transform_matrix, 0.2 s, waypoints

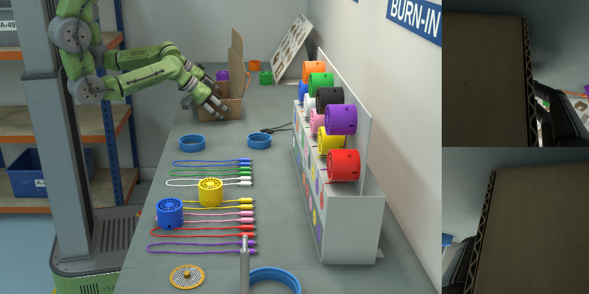R 495 -109 32, 72 -6 -69, 8 100 -1, 3, tips 19 -16 144, 18 3 145, -18 4 144, -18 -15 145. L 503 121 36, 73 0 -68, 1 100 0, 7, tips 18 11 144, 18 -12 143, -18 -13 144, -18 11 144. Base. Camera 217 -1596 608, 16 89 -43, 98 -18 -2
right matrix: -0.686 0.079 0.724 0.495 0.047 0.997 -0.064 -0.109 -0.726 -0.010 -0.687 0.032; gripper: 0.003; thumb: 0.019 -0.016 0.144; index: 0.018 0.003 0.145; middle: -0.018 0.004 0.144; ring: -0.018 -0.015 0.145
left matrix: -0.682 0.010 0.731 0.503 0.009 1.000 -0.005 0.121 -0.731 0.003 -0.682 0.036; gripper: 0.007; thumb: 0.018 0.011 0.144; index: 0.018 -0.012 0.143; middle: -0.018 -0.013 0.144; ring: -0.018 0.011 0.144
base: 0.000 0.000 0.000

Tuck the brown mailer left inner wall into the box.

right matrix: -0.682 0.075 0.727 0.494 0.052 0.997 -0.054 -0.109 -0.729 0.001 -0.684 0.030; gripper: 0.000; thumb: 0.018 0.004 0.134; index: 0.018 -0.020 0.132; middle: -0.019 -0.027 0.122; ring: -0.018 0.019 0.123
left matrix: -0.680 0.008 0.733 0.503 0.006 1.000 -0.005 0.121 -0.733 0.001 -0.680 0.023; gripper: 0.010; thumb: 0.018 0.012 0.143; index: 0.018 -0.014 0.143; middle: -0.018 -0.014 0.143; ring: -0.018 0.011 0.143
